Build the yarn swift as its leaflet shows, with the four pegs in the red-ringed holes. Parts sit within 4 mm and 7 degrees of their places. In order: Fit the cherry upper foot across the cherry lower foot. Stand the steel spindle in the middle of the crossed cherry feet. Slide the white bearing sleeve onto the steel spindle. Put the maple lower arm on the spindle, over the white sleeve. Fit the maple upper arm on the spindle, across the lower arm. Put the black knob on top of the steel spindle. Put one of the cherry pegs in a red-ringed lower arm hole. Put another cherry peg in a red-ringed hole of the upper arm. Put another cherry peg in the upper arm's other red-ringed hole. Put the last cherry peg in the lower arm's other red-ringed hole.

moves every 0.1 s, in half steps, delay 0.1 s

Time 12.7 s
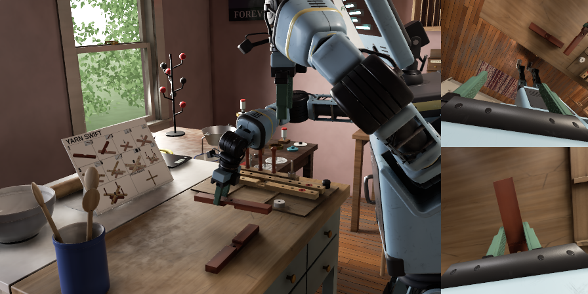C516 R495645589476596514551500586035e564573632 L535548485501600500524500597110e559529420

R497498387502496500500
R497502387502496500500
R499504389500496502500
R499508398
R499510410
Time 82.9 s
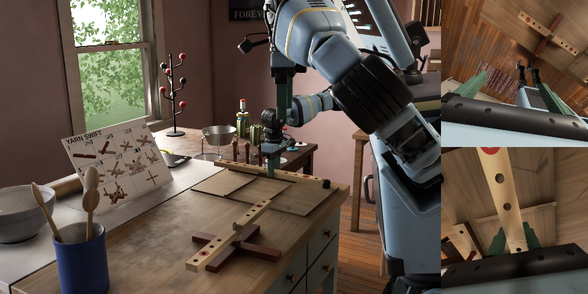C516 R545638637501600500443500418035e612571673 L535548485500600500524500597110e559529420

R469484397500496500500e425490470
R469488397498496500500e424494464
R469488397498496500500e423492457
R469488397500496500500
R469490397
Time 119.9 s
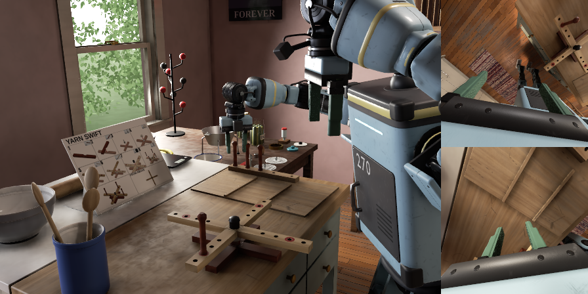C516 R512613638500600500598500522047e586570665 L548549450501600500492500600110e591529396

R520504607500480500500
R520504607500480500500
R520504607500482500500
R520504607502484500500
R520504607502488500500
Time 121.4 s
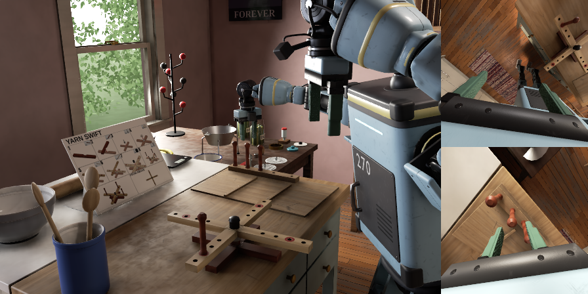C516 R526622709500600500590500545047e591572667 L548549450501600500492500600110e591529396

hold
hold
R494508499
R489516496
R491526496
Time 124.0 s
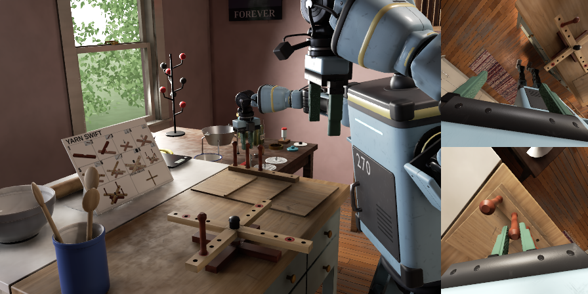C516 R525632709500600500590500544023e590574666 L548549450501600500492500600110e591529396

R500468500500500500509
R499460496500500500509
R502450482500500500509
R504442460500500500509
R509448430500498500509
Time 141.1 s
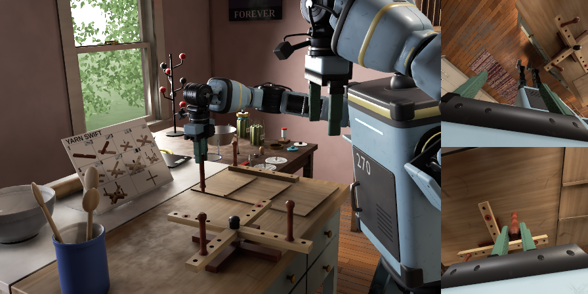C516 R481606584501600500550500587024e541565630 L548549450501600500492500600110e592528396

R460506420
R469510436
R475516452
R485518472
R494516489
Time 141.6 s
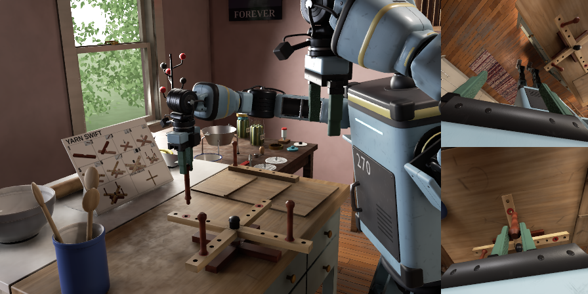C516 R470608563500600500549500587024e532566608 L548549450501600500492500600110e592529396

R498508498
hold
R500500500
hold
hold
R498510498
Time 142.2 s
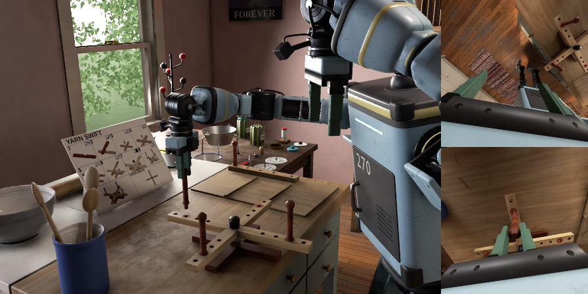C516 R470610563500600500549500587024e532566608 L548549450501600500492500600110e592529396

R497518495
R497522495
R498518498
R500514500
R500508500
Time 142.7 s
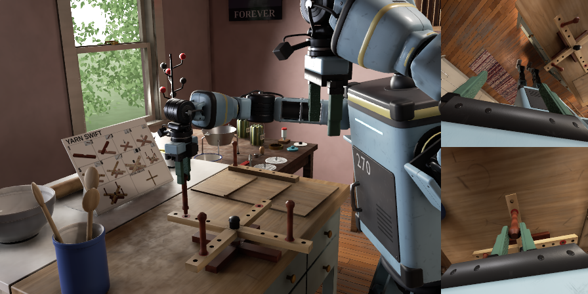C516 R469615562500600500549500587024e532568608 L548549450501600500492500600110e591529396

R500504500
hold
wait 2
R500502500
hold
R500504500
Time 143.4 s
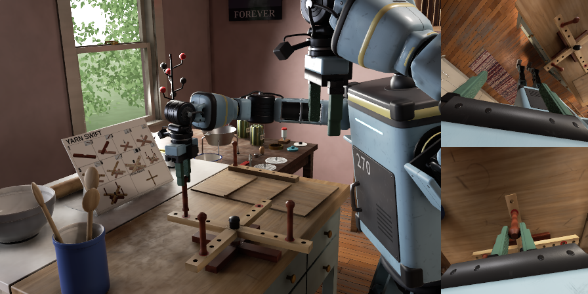C516 R469615562500600500549500587024e532569608 L548549450501600500492500600110e592529396

R500504500
R500506500
R500506500
R500508500
R500510500
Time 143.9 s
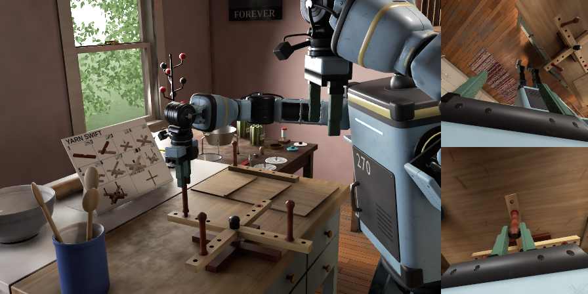C516 R469617562500600500549500587024e532570608 L548549450501600500492500600110e592529396

R498512500
R498512502
R498510502
R500508500
R500506500500500500509
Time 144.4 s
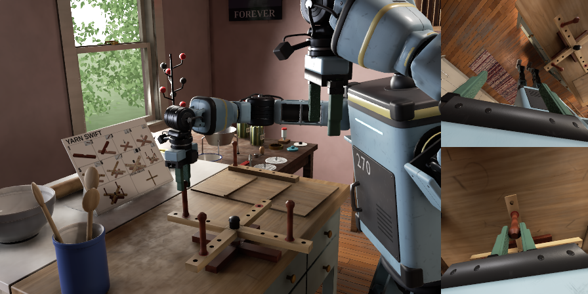C516 R469620562500600500549500587024e531571608 L548549450501600500492500600110e591529396

R500504500
hold
hold
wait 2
R500500500500500500523
hold
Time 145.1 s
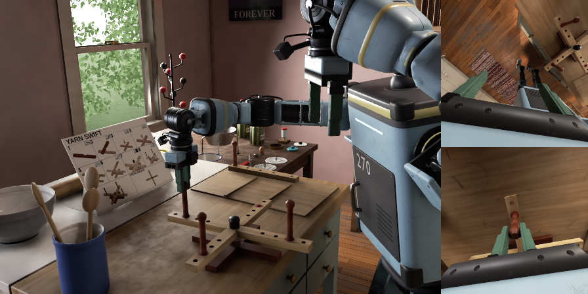C516 R469621562500600500549500587026e532571608 L548549450501600500492500600110e591529396

hold
hold
hold
hold
hold
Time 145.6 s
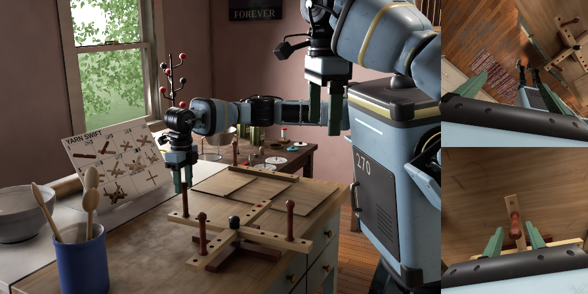C516 R469621562500600500549500587047e532571608 L548549450501600500492500600110e591529396

hold
hold
hold
hold
hold
hold
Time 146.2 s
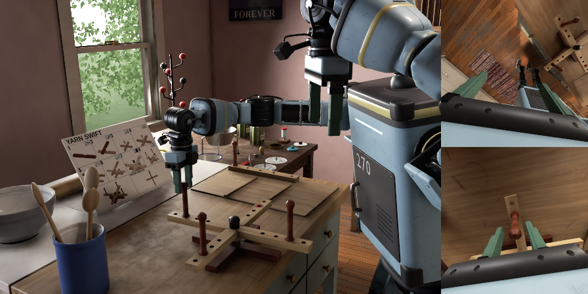C516 R469621562500600500549500587047e532571608 L548549450501600500492500600110e592529396

hold
R500490500
R500480500
R500466500
R502458502
R505450517
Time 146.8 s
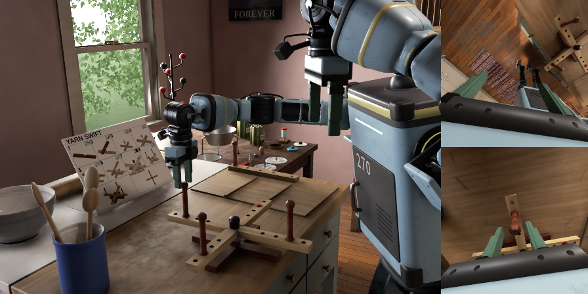C516 R469614562500600500549500587047e532568607 L548549450501600500492500600110e592529396

R509448537
R519458567500502500500
R526470591502504500500
R527484604502506500500
R529492606502508502500
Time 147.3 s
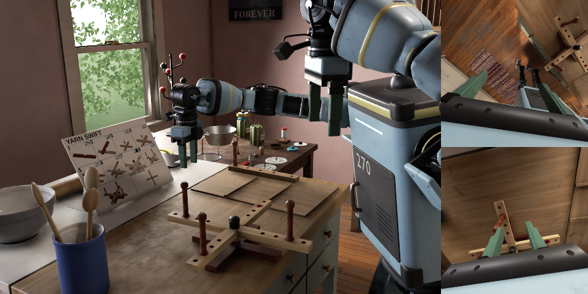C516 R474604581499600501551500586047e538564623 L548549450501600500492500600110e592529396

R528500608501512504500
R528502608503514505500
R529506606505516505500
R529508606505516505500
R528510608504516503500
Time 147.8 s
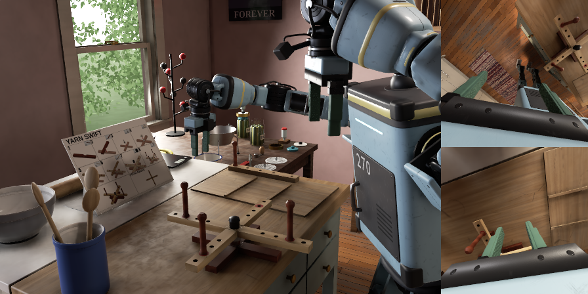C516 R482605610494600504562500579047e552566643 L548549450501600500492500600110e592529396

R528510608505516503500
R529510606505516505500e557500549
R529510606505516505500
R528508608505518505500
R529510606505518505500
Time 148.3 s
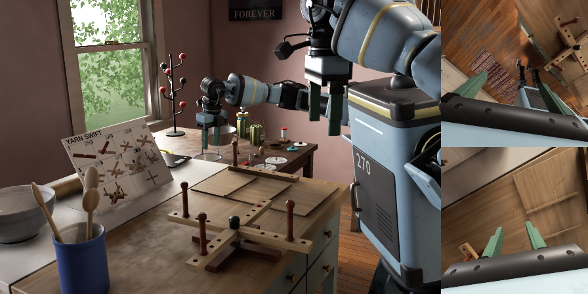C516 R489608639491599509573500568047e567568656 L548549450501600500492500600110e592529396

R527510606505516505500
R526510608505516503500
R528510608507518504500
R528508608507518504500
R528508608507516504500
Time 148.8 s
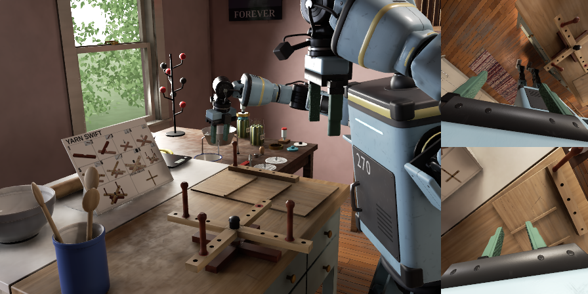C516 R497610668489598516583500556047e579570663 L548549450501600500492500600110e592529396

R529510606505514503500
R529512606505512503500
R529514606504512503500
R529516606504508503500
R529518604504506501500
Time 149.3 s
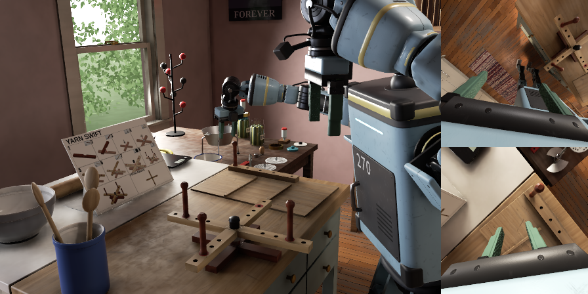C516 R505614697489597521589500546047e585571665 L548549450501600500492500600110e592529396

R527520596
R521522582
R515524564
R510524547
R506522528
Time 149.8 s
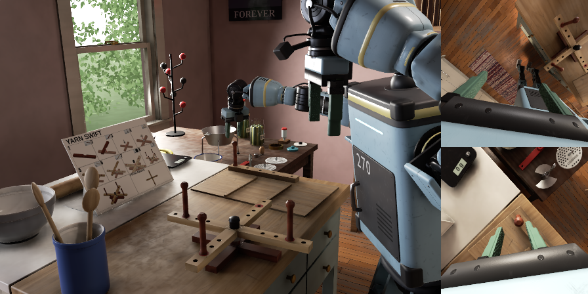C516 R510620716489597522589500545047e582572664 L548549450501600500492500600110e592529396

R503516513
hold
R500502500
hold
hold
R500512500
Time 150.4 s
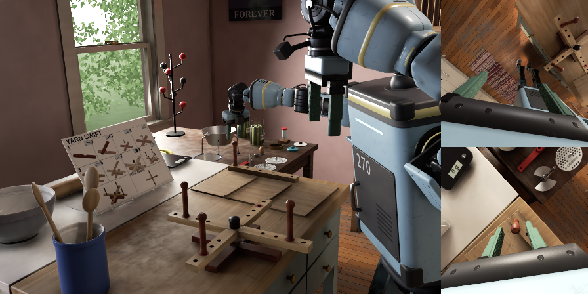C516 R511622719489597522589500545047e581573663 L548549450501600500492500600110e592528396

R500526498
R500536498
R500538500
R500530500
R500518500
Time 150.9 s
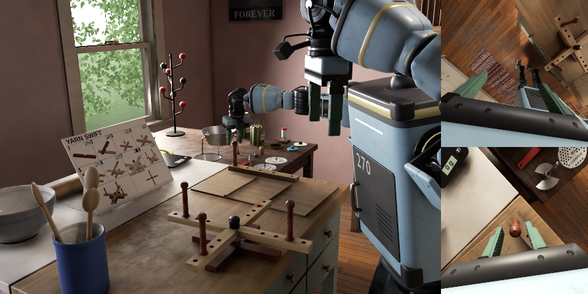C516 R511630719489597522589500545047e581575663 L548549450501600500492500600110e592529396

R500508500
hold
hold
R500500500500500500460
R500500500500500500460
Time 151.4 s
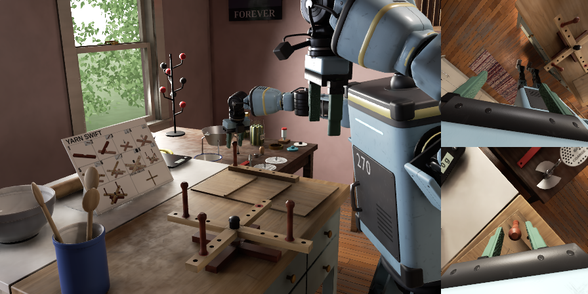C516 R511632719489597522589500545047e581575663 L548549450501600500492500600110e592528396

R500500500500500500460
R500500500500500500472
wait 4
R500490500500500500509
R500480500
R500468500500500500509
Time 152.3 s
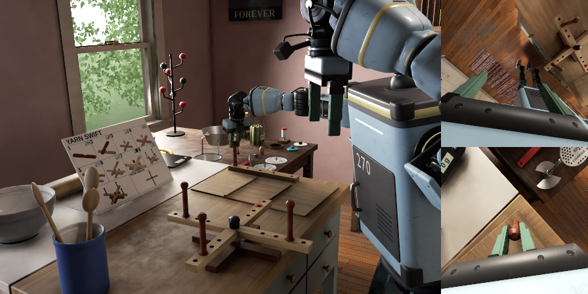C516 R511630719489597522589500545023e581575663 L548549450501600500492500600110e592529396

R501462496500500500509
R503460474500500500509
R507464448500502500509
R511470420500504500509
R512476402500508500500
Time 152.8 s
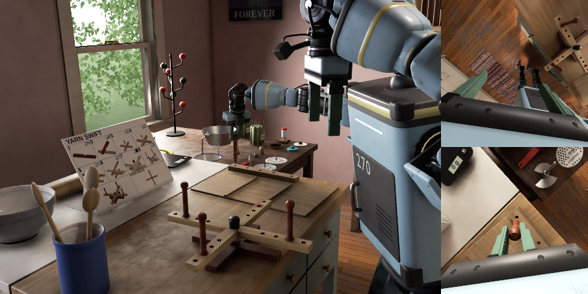C516 R512621711489597523590500544023e589572666 L548549450501600500492500600110e592528396

R513480392498514500509
R513482388498520500500
R513484388498524500500
R513486390498528500500
R513486388498532500500
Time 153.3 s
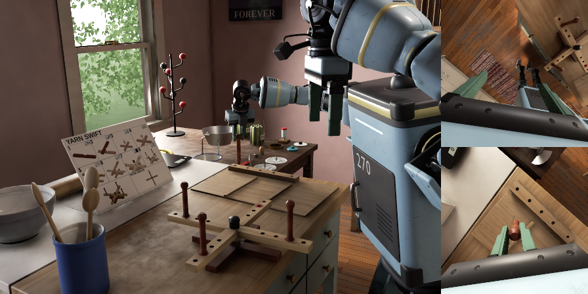C516 R515615683492597524596500529024e596571668 L548549450501600500492500600110e592528396

R513486388498532500500
R513488388498532500500
R513488388500532500500e467492493
R513488388500532498500
R512484386498534500500
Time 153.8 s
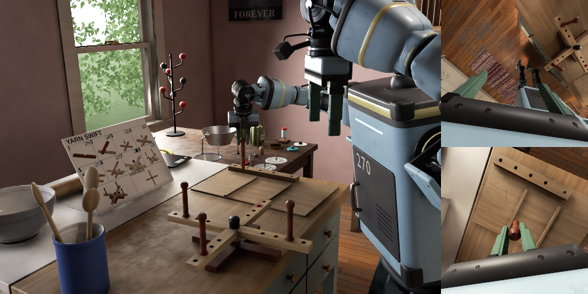C516 R519611653499597526600501500024e590570666 L548549450501600500492500600110e592528396

R514488386498534500500
R513488388500532500500
R513488388500532500500
R513488388498532500500e437486470
R513488388498528500500e434478464
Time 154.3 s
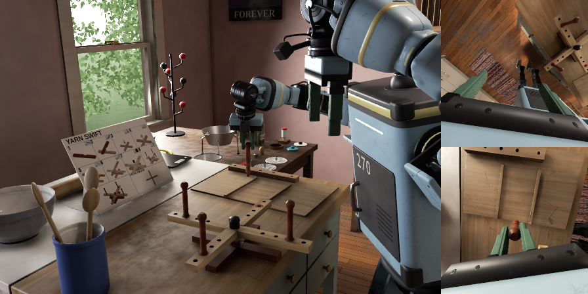C516 R523608623507597524595501470024e574568660 L548549450501600500492500600110e591529396

R513490388500526500500e433466457
R513492388500520500500e437452452
R513494392498516500500e442442447
R511500400498510500500e446448444
R509504410e450468445
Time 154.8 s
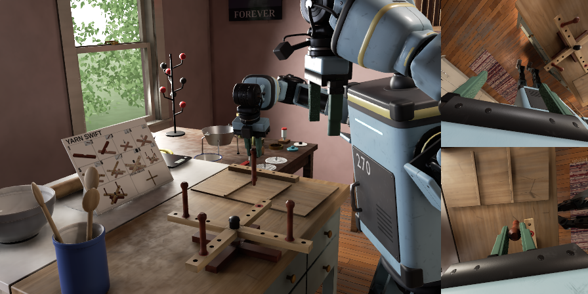C516 R526606596511597522589500454024e560559650 L548549450501600500492500600110e591529396

R507510428e459486454
R505516446
R505518468
R501512484
R501510496
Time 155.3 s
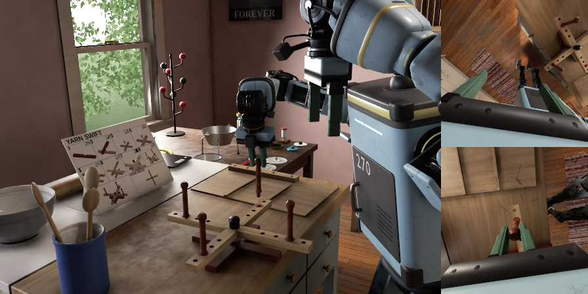C516 R528609578512597522588500452024e549555638 L548549450501600500492500600110e591529396

R500504500
hold
hold
hold
R501510504
R502520509
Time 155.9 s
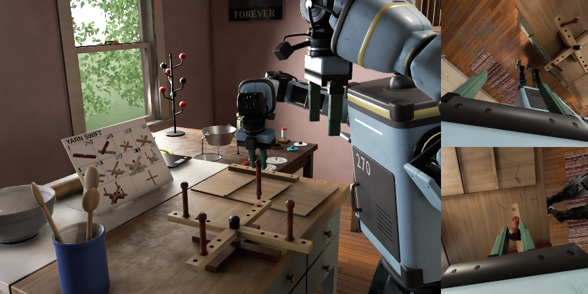C516 R528610578512597522588500452024e549555638 L548549450501600500492500600110e591529396

R503524507
R501520504
R500514502
R500508500
hold
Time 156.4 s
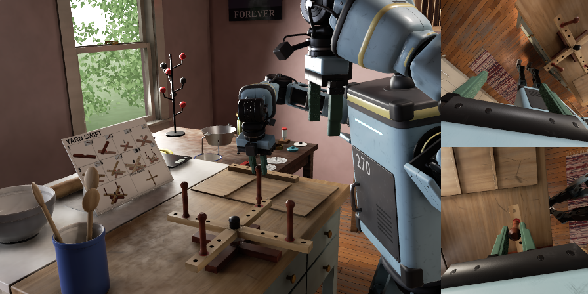C516 R528615579512597522588500452024e550558640 L548549450501600500492500600110e591529396

R500502500
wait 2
R502502500
R502504500
R502504500
R500504500
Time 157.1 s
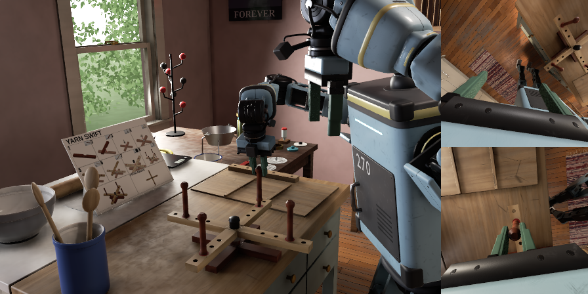C516 R528616579512597522588500452024e550558640 L548549450501600500492500600110e591529396

R500506500
R500506500
R500508500
R500508500
R500510502
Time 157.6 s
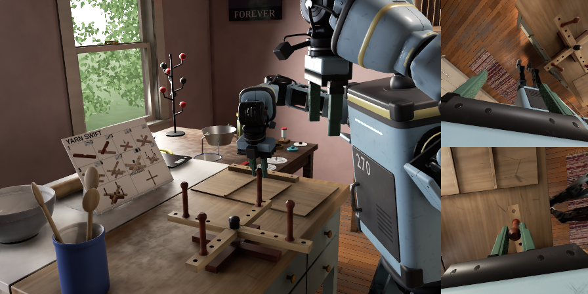C516 R528618579512597522588500452024e549559640 L548549450501600500492500600110e591529396

R500510502
R500512500
R500510500
R498506500
hold
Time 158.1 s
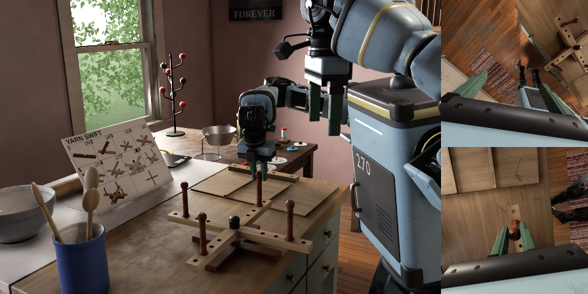C516 R528620580512597522588500452024e549560640 L548549450501600500492500600110e591529396

R500502500
hold
hold
hold
R500500500500500500523
hold
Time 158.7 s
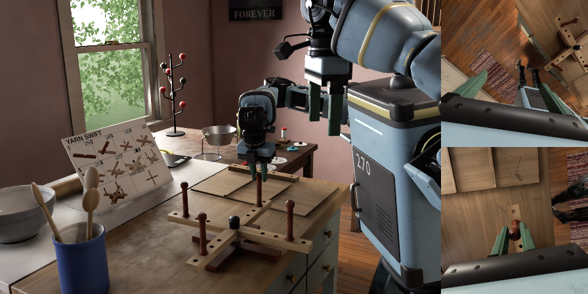C516 R528621580512597522588500452024e549561640 L548549450501600500492500600110e591529396

hold
hold
hold
hold
R500490500
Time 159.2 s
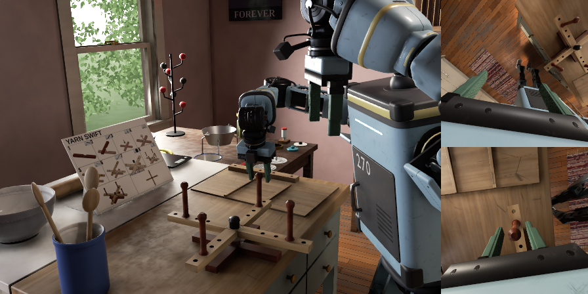C516 R528621580512597522588500452047e549561640 L548549450501600500492500600110e591529396

R500478500
R500466500
R501458504
R510450521e521476517
R524448542e540478535
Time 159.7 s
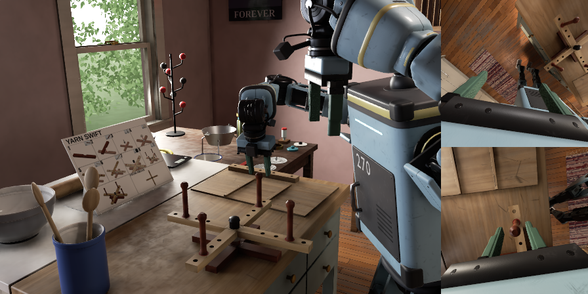C516 R529613580512597522588500452047e552557641 L548549450501600500492500600110e591529396

R538446563e558486553
R545448577
R545454579
R540460574
R534474562
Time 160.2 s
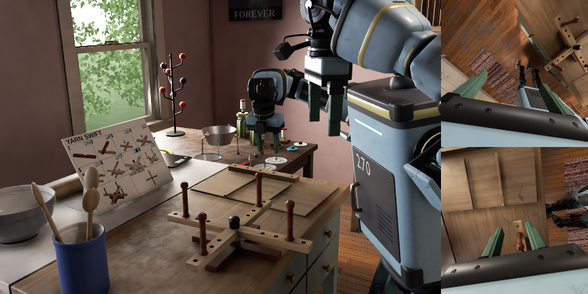C516 R539599598511597521588500452047e570556656 L548549450501600500492500600110e591529396

R529488549
R518500530
R507508514
R501508504
hold
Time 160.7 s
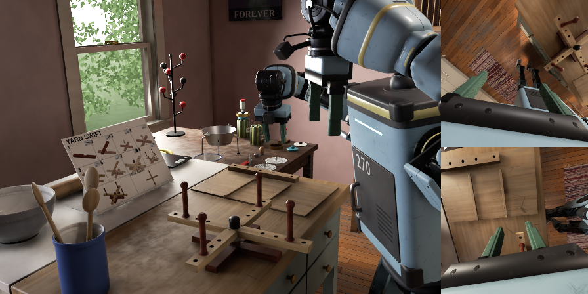C516 R544598608512597522588500452047e577560661 L548549450501600500492500600110e591529396

hold
hold
hold
hold
hold
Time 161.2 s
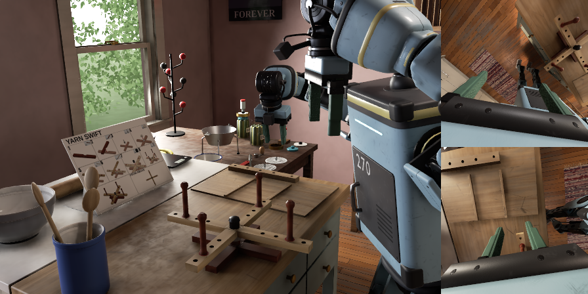C516 R544598608512597522588500452047e577560661 L548549450501600500492500600110e591529396

hold
hold
hold
hold
hold
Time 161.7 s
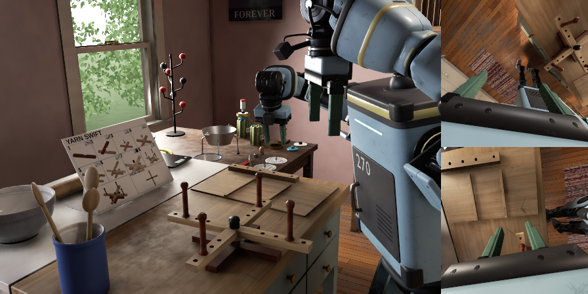C516 R544598608512597522588500452047e577560661 L548549450501600500492500600110e591529396

done
